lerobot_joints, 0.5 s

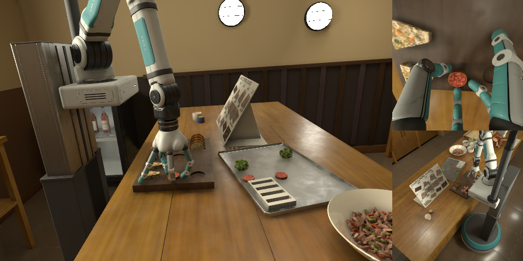R joints 42 38 129 -1 13 11, 342 -255 41, 0 0 -100, 61 -79 0, 46, tips 0 -32 146, 94 -31 143, 18 25 146, -17 24 146, -96 -31 143. Torso joints 878. Base. Camera 425 -957 402, 0 95 -30, 100 -2 -7
{"j1.pos": 42.2, "j2.pos": 38.3, "j3.pos": 128.6, "j4.pos": -0.6, "j5.pos": 12.9, "j6.pos": 10.9, "grip.pos": 29, "thumb_x.pos": 0.0, "thumb_y.pos": -31.8, "thumb_z.pos": 146.2, "index_x.pos": 94.4, "index_y.pos": -30.6, "index_z.pos": 142.9, "middle_x.pos": 18.3, "middle_y.pos": 25.2, "middle_z.pos": 146.3, "ring_x.pos": -17.4, "ring_y.pos": 24.0, "ring_z.pos": 146.3, "little_x.pos": -96.1, "little_y.pos": -31.1, "little_z.pos": 142.6, "t1.pos": 878.5, "forward.pos": 0.0, "left.pos": 0.0, "turn_left.pos": 0.0}

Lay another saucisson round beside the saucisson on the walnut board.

{"j1.pos": 42.1, "j2.pos": 36.0, "j3.pos": 129.4, "j4.pos": -0.6, "j5.pos": 14.5, "j6.pos": 11.0, "grip.pos": 26, "thumb_x.pos": 0.0, "thumb_y.pos": -30.7, "thumb_z.pos": 146.4, "index_x.pos": 112.8, "index_y.pos": -36.8, "index_z.pos": 129.4, "middle_x.pos": 18.3, "middle_y.pos": 25.4, "middle_z.pos": 146.6, "ring_x.pos": -18.2, "ring_y.pos": 25.3, "ring_z.pos": 146.7, "little_x.pos": -112.9, "little_y.pos": -37.1, "little_z.pos": 128.6, "t1.pos": 878.5, "forward.pos": -0.1, "left.pos": 0.2, "turn_left.pos": 0.0}
